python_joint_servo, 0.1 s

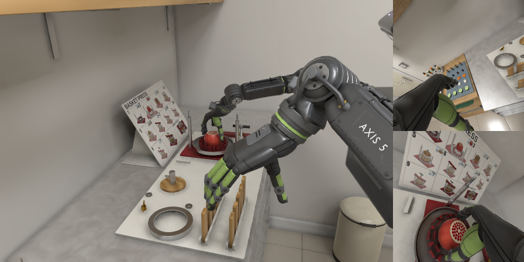R joints 87 77 -93 92 56 -65 65, 504 -527 94, -1 0 -100, 75 -66 -1, 83, tips 16 -2 125, 24 96 125, 6 96 125, -10 41 64, -22 40 58. L joints 111 65 -73 124 86 -96 58, 405 247 318, 0 -1 -100, -100 -1 0, 96, tips 15 12 123, 21 -106 124, 4 -106 125, -13 -107 122, -28 -104 102. Torso joints 431. Base. Camera 436 693 626, 10 -92 -39, -99 -10 -4
right.servo_j([1.512, 1.349, -1.621, 1.608, 0.974, -1.143, 1.143])
right.gripper.move(0.083)
right.move_thumb(0.016, -0.002, 0.125)
right.move_index(0.024, 0.096, 0.125)
right.move_middle(0.006, 0.096, 0.125)
right.move_ring(-0.010, 0.041, 0.064)
right.move_little(-0.022, 0.040, 0.058)
left.servo_j([1.932, 1.140, -1.269, 2.170, 1.500, -1.672, 1.021])
left.gripper.move(0.096)
left.move_thumb(0.015, 0.012, 0.123)
left.move_index(0.021, -0.106, 0.124)
left.move_middle(0.004, -0.106, 0.125)
left.move_ring(-0.013, -0.107, 0.122)
left.move_little(-0.028, -0.104, 0.102)
torso.move(0.431)
base.move(0.000, 0.000, 0.000)

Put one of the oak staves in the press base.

right.servo_j([1.547, 1.356, -1.589, 1.624, 1.000, -1.200, 1.103])
right.gripper.move(0.061)
right.move_thumb(0.015, 0.009, 0.125)
right.move_index(0.024, 0.084, 0.125)
right.move_middle(0.006, 0.084, 0.125)
right.move_ring(-0.010, 0.041, 0.066)
right.move_little(-0.022, 0.039, 0.060)
